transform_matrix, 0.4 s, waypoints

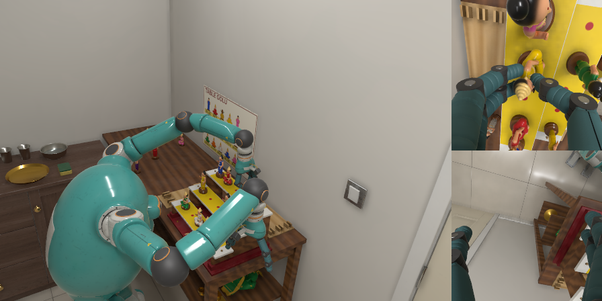R 402 -418 1139, 1 0 -100, -53 85 -1, 126, tips 0 -75 145, 12 75 146, -12 74 146. L 546 -13 1107, 12 4 -99, -94 -33 -13, 6, tips 0 11 145, 12 -11 146, -12 -13 147. Base. Camera 44 -1161 1907, 30 84 -45, 95 -31 5
right matrix: -0.850 -0.527 0.013 0.402 -0.527 0.850 0.000 -0.418 -0.011 -0.007 -1.000 1.139; gripper: 0.126; thumb: 0.000 -0.075 0.145; index: 0.012 0.075 0.146; middle: -0.012 0.074 0.146
left matrix: 0.332 -0.935 0.124 0.546 -0.943 -0.329 0.043 -0.013 0.001 -0.131 -0.991 1.107; gripper: 0.006; thumb: 0.000 0.011 0.145; index: 0.012 -0.011 0.146; middle: -0.012 -0.013 0.147
base: 0.000 0.000 0.000

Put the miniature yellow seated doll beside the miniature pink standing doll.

right matrix: -0.850 -0.527 0.012 0.402 -0.527 0.850 0.000 -0.418 -0.011 -0.007 -1.000 1.139; thumb: 0.000 -0.076 0.145; index: 0.012 0.074 0.146; middle: -0.012 0.074 0.147
left matrix: 0.332 -0.935 0.123 0.546 -0.943 -0.329 0.043 -0.013 0.000 -0.131 -0.991 1.106; gripper: 0.020; thumb: 0.000 0.021 0.145; index: 0.012 -0.020 0.146; middle: -0.012 -0.021 0.147
